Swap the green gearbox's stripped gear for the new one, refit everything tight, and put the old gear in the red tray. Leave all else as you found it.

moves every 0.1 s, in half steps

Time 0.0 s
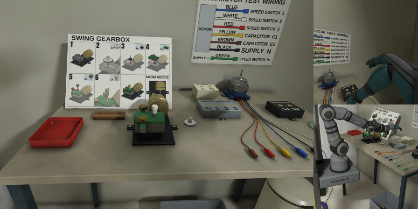C525 R618521351471558576569458559081t513490603i518589604m503590605e611477227

R502500501
R502506501
R501518503e500518500
R501536503e500536500
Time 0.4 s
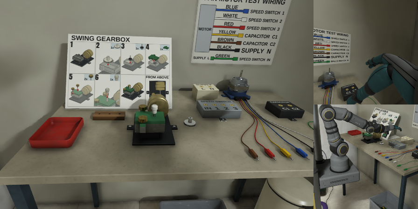C525 R618522351471558576569458559081t513490603i518589604m503590605e611477227

R501552503e500550500
R502562501e503552503
R502562501e503550503
R502554501e501550503
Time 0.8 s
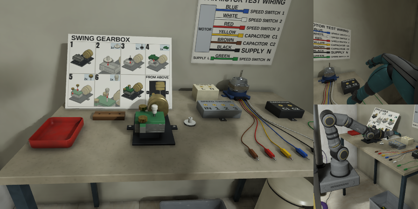C525 R618533351471558576569458559081t513490603i518589604m503590605e611486228

R501550503e500550500
R499546502e499552497
R499536502e496552494
R502518501
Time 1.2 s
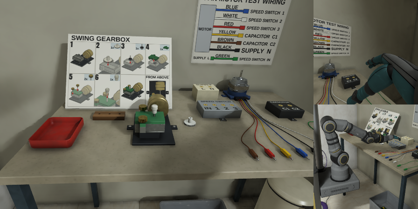C525 R618541351471558576569458559081t513490603i518589604m503590605e611496227

hold
hold
hold
hold
B501501501
